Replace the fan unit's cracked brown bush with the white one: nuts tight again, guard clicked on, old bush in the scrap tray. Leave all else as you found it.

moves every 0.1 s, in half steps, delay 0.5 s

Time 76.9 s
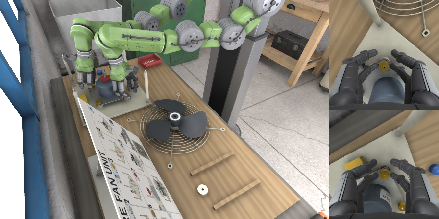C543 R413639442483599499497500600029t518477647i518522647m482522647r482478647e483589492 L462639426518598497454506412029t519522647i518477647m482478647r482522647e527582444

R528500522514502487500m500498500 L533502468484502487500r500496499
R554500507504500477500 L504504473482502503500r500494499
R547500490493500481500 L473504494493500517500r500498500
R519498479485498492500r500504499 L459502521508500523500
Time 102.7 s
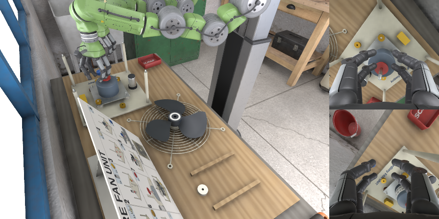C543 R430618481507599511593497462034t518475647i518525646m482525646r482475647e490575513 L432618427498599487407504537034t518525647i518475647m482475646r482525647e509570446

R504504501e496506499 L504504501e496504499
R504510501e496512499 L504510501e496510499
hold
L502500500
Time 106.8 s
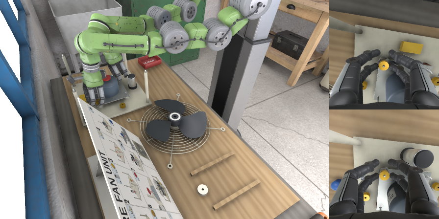C543 R448639459517598505555494417018t518482646i518517646m482521646r482480647e497587505 L428639413486599490444500583017t518517646i518484646m482479646r482521647e511581438

R488496504498378500500t500501499i500498499m500483493r500517493 L518496501500378500500t500500499i500502499m500517494r500482493
R490498502498386500500t500492502i500511503m500495498r500505498 L519496503500386500500t500509502i500490503m500505498r500495498
R494498501500428502500t500486503i500519505m500504500r500496500 L515496504498426500500t500515503i500481505m500496500r500504500
R500498502500480502500t500487504i500519505m500505501r500495501 L507498503498480500500t500513503i500481505m500495500r500505500
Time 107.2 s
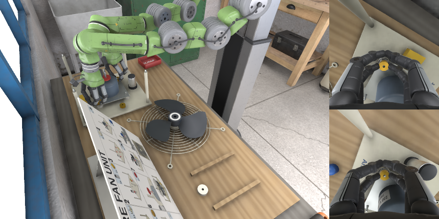C543 R447639460514598512586494449000t518492642i518503641m482518646r482483646e497584504 L429639411492599486414500551000t518507643i518496641m482483646r482517646e510580438

R509498503500544500500i500512503m500505501r500495500 L498498502500544500500t500508502i500488503m500495501r500505501
R515498504500594500500t500497501m500503501 L492498501500594500500m500497501r500503501
R516498501500618500500m500501500r500499500 L488498502500618500500m500499501
R516498499500622500500t500503500i500498500m500497500r500503500 L488498504500622500500t500499500i500502500m500503500r500497500
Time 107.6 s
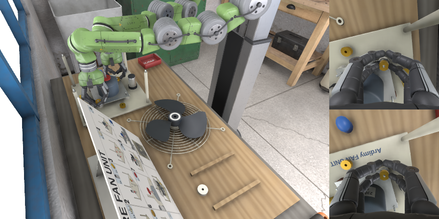C543 R444639461502598518597494522000t518490643i518505642m482518646r482482646e499580503 L432639411504599484402500478000t518510643i518495642m482482646r482517646e506577438

R516498497500622500500t500505500i500496500m500495500r500504500 L491498508500622500500t500496500i500504500m500505500r500494500
R515498495500614500500t500505500m500495500r500505500e492524513 L494498511500614502500i500504500m500506500e510508496
R510500498500572500500t500505500i500496500m500495500r500505500 L497498509500572502500t500496500i500504500m500505500r500494500
R504498501500520500500t500504500i500496500m500501500r500499500 L500498502500520502500t500496500i500504500m500501499r500500499
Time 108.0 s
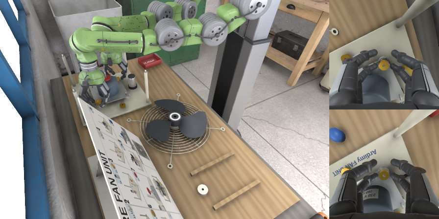C543 R445639461505598517600494501029t518477647i518522646m482523647r482477646e499581502 L431639411500599483400500499029t518523646i518478646m482477647r482523647e507578439

R497500507500456498500i500496500m500501500r500499500 L506498497500456500500t500496500i500504500m500500499r500501499
R491500510500406500500t500504498i500494498m500491497r500508497 L511498494500406500500t500499499i500503499m500506498r500494498
R489498508498382500500t500510495i500485493m500480492r500519493 L515498493500382500500t500494497i500511496m500516495r500484495
R489496506500378500500t500513494i500482492m500476490r500523491 L517498495500378500500t500491496i500514494m500520493r500479493
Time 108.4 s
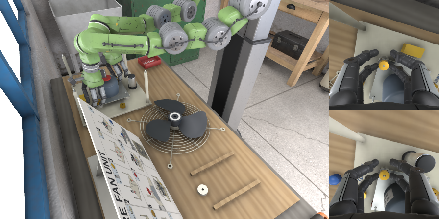C543 R448639459517598506560495420021t518482647i518519646m482519647r482480647e497586505 L428639412487599490440500580023t518520646i518481646m482480647r482519647e511581438

R488496502500378500500t500505497i500492496m500483493r500516494 L518496499500378498500t500495498i500508497m500513495r500486495
R488496500500386500500t500492502i500508503m500495498r500504498e513500496 L519496503500386498500t500506502i500493502m500503499r500497499e477472498
R494496501500426500500t500485504i500516505m500504500r500496501e510506498 L513496504498428500500t500512503i500484504m500496500r500504500e481476497
R500496500498478502500t500489504i500513505m500502501r500498501 L507496505500478500500t500509503i500487504m500498500r500502500
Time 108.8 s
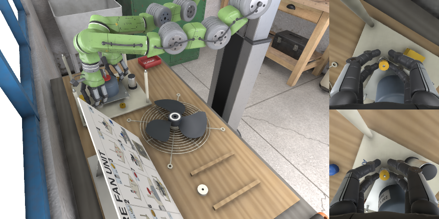C543 R447639460515598511580494440013t518486646i518515646m482520647r482481646e497584504 L429639412490599487420500560015t518516646i518484646m482480647r482519647e510581438

R499496496492530501500t500493502i500509503m500503501r500498501 L502496512508530501500i500492502m500498500r500503500
R497500496490562500500m500501500r500499500 L501500520516560501500t500501501r500501500
R495496517500550500500t500499500i500502500 L505498519514548498500
R500496536514520500500 L512494508505520493500
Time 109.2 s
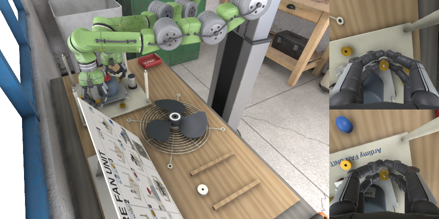C543 R444639461502598518597494522000t518491643i518506642m482518646r482482646e499580502 L432639411504599484402500478002t518511644i518493643m482482646r482518647e505577438

R512492535515504493500m500495499 L512494478489504494500
R526492512506500485500m500495499 L507494454478500500500
R525494478487502486500m500498500 L491496459481500509500
R512500451475502494500 L479498485493502517500r500494499
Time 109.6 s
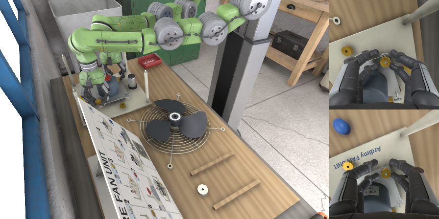C543 R443639460504599514600495507025t518479647i518520647m482524648r482479647e498582503 L432639413502600490400501493024t518520647i518480646m482479647r482521647e506577438

R493504459479500508500m500501500 L484500525511502514500r500498500
R479506485493498517500r500505499 L498502549523500504500
R480502526513498514500r500502500 L516500544521498492500
R493498554523498504500r500501500 L527498518508498485500m500505499
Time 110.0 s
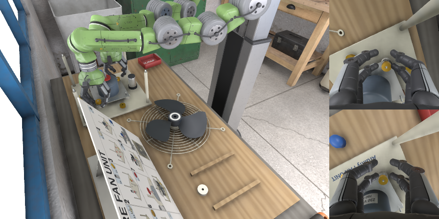C543 R446638464511597519599488502026t518479647i518521647m482520647r482479647e497579503 L433638408504598482400503497024t518520647i518480646m482479647r482524647e506576438

R512492547519500493500m500499500 L523496480487500486500
R528494520508502485500m500495499 L510494454475500494500m500501500
R525494478490502488500m500498500 L493494459479500508500
R512500449477502496500 L481498485493502517500r500495499
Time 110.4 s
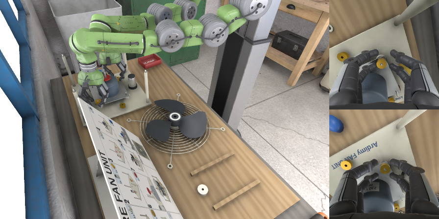C543 R443639457505599510600495503026t518479647i518521647m482521647r482479647e497583503 L430639413497600491400497497025t518520647i518480646m482476647r482521647e507579438

R493504459479500508500 L484500523511502514500r500498499
R480506487492498515500r500505499 L496502549523500504500
R480502528511498514500 L516500546521500492500
R490498550523500506500t500499500i500502500m500502500r500499500 L528498520508498485500m500505499
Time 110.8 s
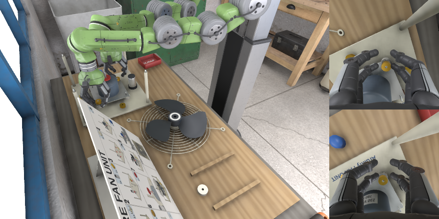C543 R446638464511598519599488502026t518479647i518521647m482521647r482479647e497580503 L432638408504598482400503497025t518520647i518480646m482479646r482524647e506575438

R505498530516500499500 L523496480487498486500
R513500496502500498500m500497499 L511494456477500494500t500502500i500498500m500499500r500502500
R514500486 L500500474484500503500
R509498492 L495504505497500509500
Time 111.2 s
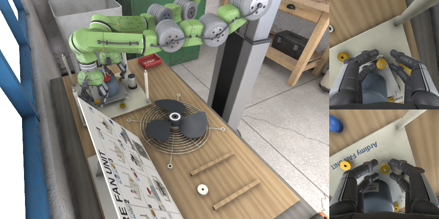C543 R444639458505599510600494503026t518479647i518521647m482521647r482479647e497584503 L430639413497600491400497497025t518520647i518480646m482476647r482520646e507579438

L495502517
hold
hold
hold
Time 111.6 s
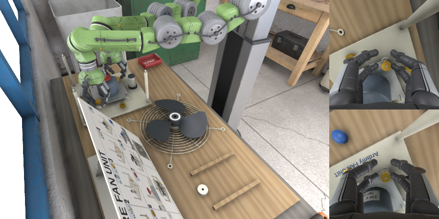C543 R444639462505598518600494503028t518478647i518522647m482523647r482478647e498582503 L433638409504598483400504497026t518521647i518479646m482479647r482524647e506575438

R495498495492500501500t500501500i500499500r500501500 L504498513510500500500t500498500i500501500m500501500r500498500
R490498491488500502500t500504498i500494498m500494498r500507498 L508498523518500499500t500495499i500505499m500506499r500495499
R490498514500500502500t500501500i500498500m500498500r500501500 L512496520515500495500t500499500i500501500m500501500r500499500
R496496537514500500500 L516496510505500493500
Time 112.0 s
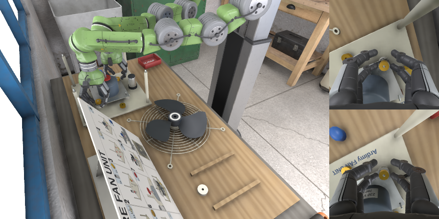C543 R445639461505598518600494503028t518478647i518523647m482522647r482478647e498583502 L431639410501599483400500496028t518522647i518478646m482478647r482523646e506578439

R510492535515500491500 L512494478489500496500
R524492512506502485500m500495499r500499500 L505494455475500498500m500499500
R524496476487502486500m500498500 L491494459479500508500r500498500
R512500451475502494500m500499500 L479498485493502517500r500495499
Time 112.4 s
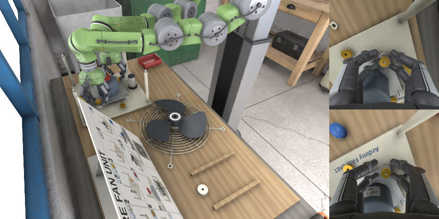C543 R443639460505599513600495503026t518479646i518521646m482523647r482479647e498584503 L431639413501599489400501497025t518520647i518479646m482479647r482521646e506577438

R493502461479500508500m500501500 L484500523511502514500
R480504487493498517500r500504499 L498500549523500506500r500499500
R480502526513498514500 L516500546521500492500m500504499
R493498554525500504500 L528500520507500483500m500506499
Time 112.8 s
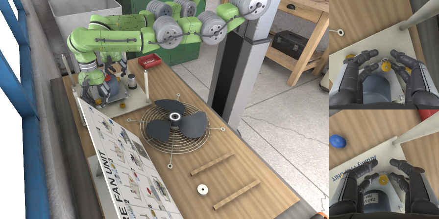C543 R445638465510597520599490502025t518479647i518520647m482521647r482479647e497580503 L433638410505599484400504496025t518521647i518479646m482479647r482525647e506576438

R512494547519500493500m500499500 L523496480487498486500m500502500
R526494520506502485500m500495499 L510496454475500496500
R525496478490502488500m500498500 L493494459479500508500
R512498449477502496500m500499500 L481498485492502515500r500496499
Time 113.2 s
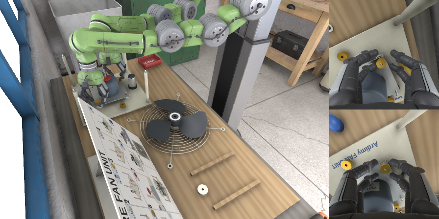C543 R443639457505599510600494504025t518479647i518520647m482521647r482479647e497585503 L430639413497600491400497497025t518521647i518479646m482476647r482521646e507579438

R493504459481500507500 L484498523511502514500
R480506487492498515500 L496502549523500506500
R480500528511498514500 L514500546521498492500
R493496554523500506500 L528500520508498485500m500506498
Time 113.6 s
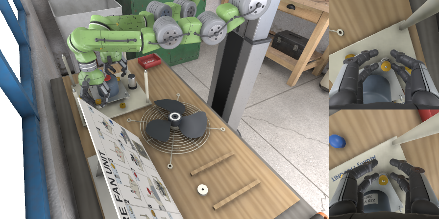C543 R445638465510598520599489502025t518479647i518520647m482522647r482479646e497581504 L433638410504599484400504497025t518521647i518479646m482479647r482524647e506576438

R512494547519500493500 L525496480487500486500m500502499
R525492518507502483500m500495499 L512496453475500494500
R523494478489502486500m500498499 L491494459479500508500
R512500451477502496500 L479498485495502517500r500495499
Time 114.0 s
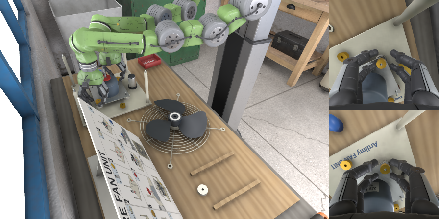C543 R443639457505599510600494504025t518479647i518520647m482521647r482479646e497585503 L430639413497600491400497497025t518521647i518479646m482476648r482521646e507579438

R493504459479500510500 L484500523513502514500r500498500
R479506485493498517500 L498502549523500506500
R480502526511498514500 L516500546519500493500
R493498554523500504500 L528498520507500483500m500506499
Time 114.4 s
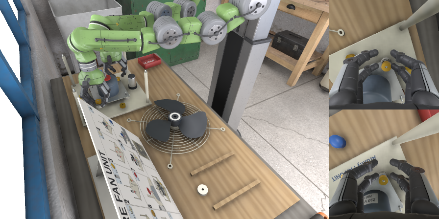C543 R446638464512597519599488502025t518479647i518520647m482521647r482479646e497581503 L432638408504598482400503496025t518521647i518479646m482480646r482524647e506576438

R512494547519500493500m500499500 L523496480489498486500m500502500
R526492520507502483500 L510496454475500496500
R525494478489502486500 L493496459479500508500
R512498451477502496500 L481498485492502515500r500496499
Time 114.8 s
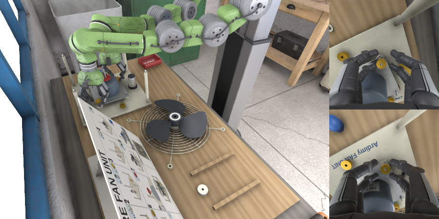C543 R444639457506599509600493503025t518479647i518520647m482520646r482479647e497586503 L430638411496599489400496497025t518521647i518479646m482475647r482521647e507579438

R493502459479500508500 L484498523511502514500
R480504487493498517500 L496502551523500506500
R480502528511498514500 L514500546521498492500
R493498554523500504500 L528500520508498485500
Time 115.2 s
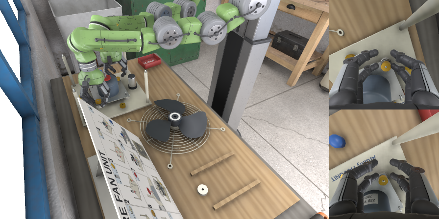C543 R445638465510598520599489502025t518479647i518520647m482521646r482479646e497582503 L432638410504599484400504497025t518521647i518479646m482480647r482524648e506576438

R510494545521500492500 L525496480487500486500
R525492518508500485500 L512496453475500494500
R525494478487502486500 L491494459479500508500
R512500451477502494500 L481498485493502517500
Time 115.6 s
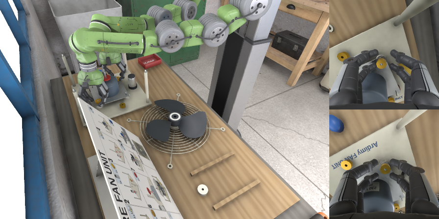C543 R444638457506599509600493503025t518479647i518520647m482521646r482479647e497586503 L430638411496599489400496497025t518521647i518479646m482475648r482521647e507579438

R493502459481500507500 L484498523513502514500
R479504485493500517500 L496502549525500506500
R480502526511500514500 L514502546521500492500
R493498554523498506500 L528500520506500485500m500506499
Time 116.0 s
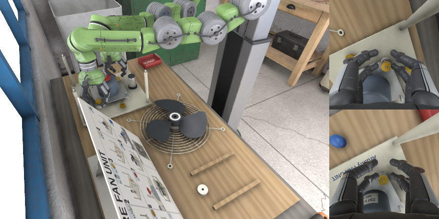C543 R446638464511598519599488503025t518479647i518520647m482521647r482479646e497582503 L432638408504598482400503496025t518521647i518479646m482479647r482524647e506576438

R512494547519500493500 L525496480487498486500m500502499
R526494520508502485500m500495499 L512494453477498494500
R523494478489502486500 L491494459479500508500
R512500451477500494500 L479498485493502517500m500499500
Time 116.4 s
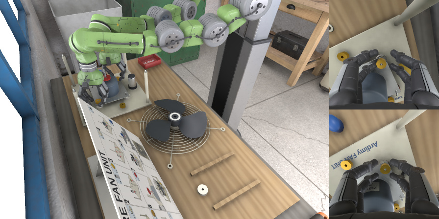C543 R443639457505599510600494503025t518479647i518520647m482521646r482479646e497586503 L430639413497600491400497497025t518521647i518479646m482476647r482521647e507579438

R493502459479500508500 L484500523511502514500
R480504487493500517500 L498500549523500504500
R482502527511498514500 L516500546521500492500m500504500
R493498554523498506500e500500502 L528500520508500485500m500506499e489468498
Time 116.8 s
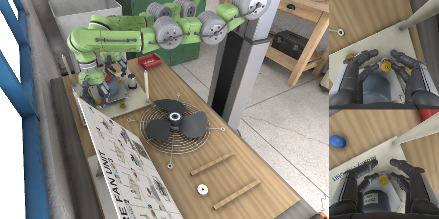C543 R446638464511598519599488502025t518479647i518520647m482521646r482479646e497583503 L432638408504598482400503496025t518521647i518479646m482480646r482524647e506576438

R512494547521500492500m500499500e497500496 L523496480487500486500m500502500e489470498
R525492518508502485500 L510494454475500494500
R523496478489502486500 L493496459479500508500
R512498453479502493500t500499500i500502500m500501500r500499500 L481498485493500517500
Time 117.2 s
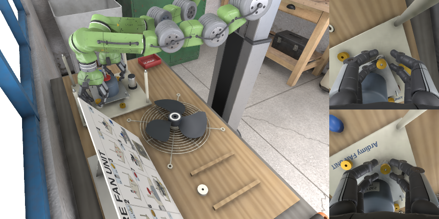C543 R444638457507599509600493503025t518479647i518520647m482521646r482479647e497587503 L430638411497599488400496497025t518521647i518479646m482475647r482521647e507579438

R502502473491500506500r500499500 L484500525513500514500
R495504507509498515500r500502499 L496502547523502506500t500501500i500498500m500498500r500501500
R493502517510498512500t500499500 L507500531510500498500
Rr500501500 L514500500490498491500t500501500m500504499
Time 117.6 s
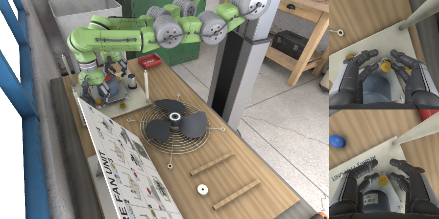C543 R445638465510598520599490502025t518479647i518520647m482521647r482479646e497587503 L433638410504599484400504497025t518521647i518479646m482479647r482524647e506575438

L512500490487500492500
L507500495m500501500
hold
R504496501
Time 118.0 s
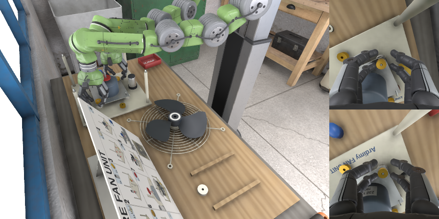C543 R445638460506598517600493503028t518478647i518522647m482522647r482477647e497589502 L430639412496599490400496497027t518521647i518479646m482475647r482521647e507578438

hold
hold
R495498497494500501500t500503499i500497499m500496499r500503499 L504498513510498500500t500499500i500502500m500501500r500499500
R491498493490500502500t500507498i500491497m500491497r500509497 L508496523518498499500
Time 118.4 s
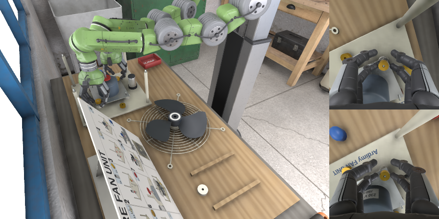C543 R444639461505598517600494503029t518478647i518522647m482522647r482478647e498590502 L431639411501599483400500497028t518522647i518477646m482478647r482522647e507578439

R490496512500500502500t500502499i500497499m500497499r500503499 L512496520515500495500
R496496535514500502500t500505499i500493498m500490497r500507498 L515496508505500493500
R510494535515502493500t500497501i500504502m500497500r500496502 L512496478489500494500
R525492514506502485500 L507496454475500498500
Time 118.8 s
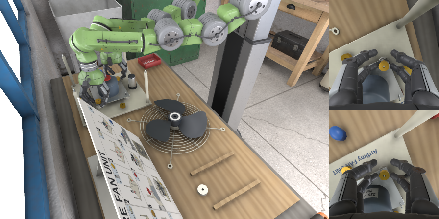C543 R444639461505598517600494503029t518478647i518522647m482522647r482478647e498589502 L431639411501599484400500497028t518522647i518477646m482478647r482522647e507578439

R523494478487502486500 L491496459479500508500r500497499
R510500454475502494500 L479498485492502515500r500494499
R493504461479500508500m500501500 L484498525511502514500r500498500
R480504487493500517500r500504499 L498502549523500506500
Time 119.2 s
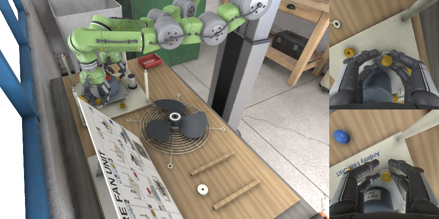C543 R443638463505598520600494503017t518483645i518516645m482521646r482484645e497589502 L433639413504600491400504497026t518521647i518479646m482479647r482522647e506576438

R482500525511498514500 L516500544521500492500m500504499
R493496554523498506500 L528498520508500485500
R512494547521500492500 L523496480487498486500
R526494520507502483500m500495499 L510496454475500494500
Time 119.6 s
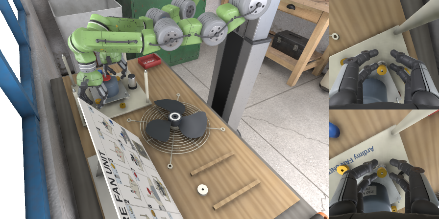C543 R446638458512599510599488503025t518480646i518520647m482520647r482477647e496588502 L429638408498598482400497497026t518521647i518479646m482478647r482521647e506577438

R523494480489502486500 L493496459479500508500
R512500451477502496500m500499500 L481498485493502517500r500495498
R495502458479500508500 L484498523511502514500r500498499
R482504487493498517500 L496500549523500504500
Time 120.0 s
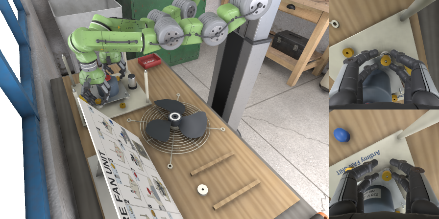C543 R443638463505598519600495503025t518479646i518520647m482524647r482479647e497590502 L433639413503600491400503497026t518521647i518479646m482479647r482521647e506576437

R480500528511498514500 L516500546521498492500
R493498554523500504500 L528498520508498485500
R510492547521500492500 L523496480487500486500
R525492518508502485500 L510494454475500494500
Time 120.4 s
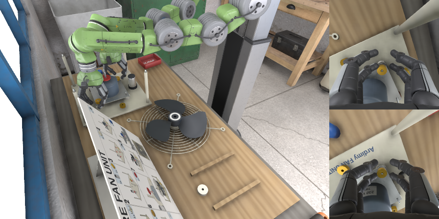C543 R446638460512598512599487502025t518479646i518521647m482521647r482476647e496589502 L430638407499598481400498497026t518521647i518479646m482480646r482521647e507578438

R525494478487502486500 L493496459479500508500
R512500451477502496500 L481498485493502517500
R493502459481500507500 L484500523513502514500
R481504485493498517500r500504499 L496502549525500506500
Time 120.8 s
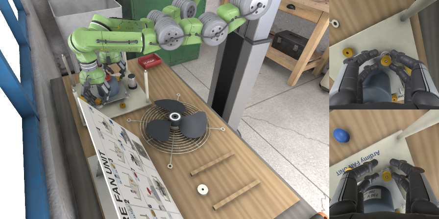C543 R443638462505599517600495503025t518479646i518521647m482525648r482479647e497591502 L432638414502600492400502496026t518521647i518479646m482479647r482520646e506577438

R482502527511498514500 L516500546521500492500
R493498554523500504500 L528498520507500483500
R512492547519500493500 L523496480487498486500
R526492520508500485500 L510496454475500496500
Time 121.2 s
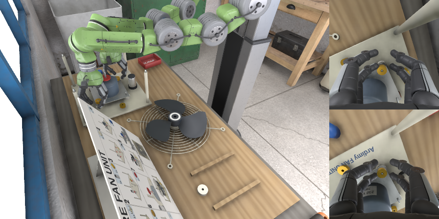C543 R446638458512599510599488503025t518479646i518521647m482521647r482477647e496589502 L430638408497598481400497497026t518521647i518479646m482479647r482521646e507578438

R525496480489502486500 L493496461479500508500
R512498453479502495500t500498500i500502500m500501500r500498500 L481498485493502517500
R501500471491500506500 L484498523511502514500
R495502505509498515500 L496502547523500506500t500501500i500498500m500498500r500501500
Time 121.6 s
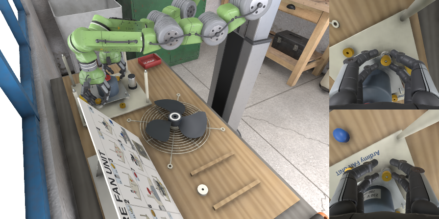C543 R443638463505598519600494503025t518479646i518521647m482524647r482479647e497591502 L433638413504600491400503497026t518521647i518479646m482479646r482521646e506576437

R493502517510498512500 L507502531510500496500
R496500513 L514500500490498491500
L512500490487500492500
hold
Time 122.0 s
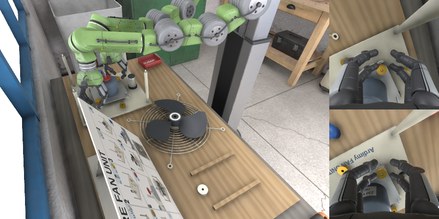C543 R446638460512598513599487503026t518479646i518521647m482521647r482475647e496590502 L430638407499598481400498497026t518521647i518479646m482480646r482521647e507578438

R504498501 L506498499
hold
R504498501
Re500454500
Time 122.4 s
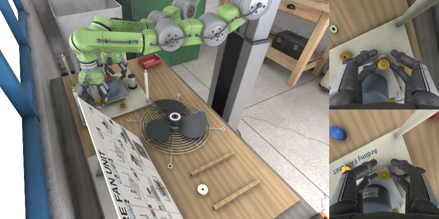C543 R444638461505598517600494503029t518477646i518522647m482522647r482477647e497591501 L431639411500599484400500497028t518522647i518478646m482477647r482522647e507578438

hold
hold
R495498497494500501500t500501500i500497499m500497499r500502499 L504498513510498500500t500497499i500502499m500503499r500497499
R491498493490500502500t500506498i500489497m500489497r500510497 L506498523518498499500t500494498i500508498m500508498r500492498
